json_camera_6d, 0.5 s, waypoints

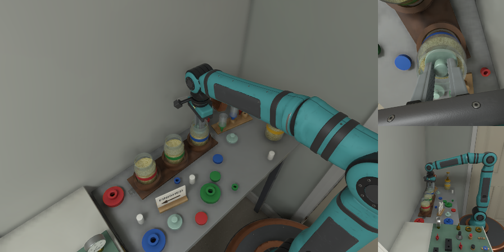R 43 -6 942, 2 68 73, -47 -64 60, 20. Camera 1595, -2 -68 -73
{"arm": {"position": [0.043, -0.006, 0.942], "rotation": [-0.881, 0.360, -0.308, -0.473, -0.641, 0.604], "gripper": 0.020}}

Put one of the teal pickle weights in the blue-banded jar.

{"arm": {"position": [0.043, -0.005, 0.942], "rotation": [-0.880, 0.360, -0.309, -0.474, -0.640, 0.605], "gripper": 0.035}}
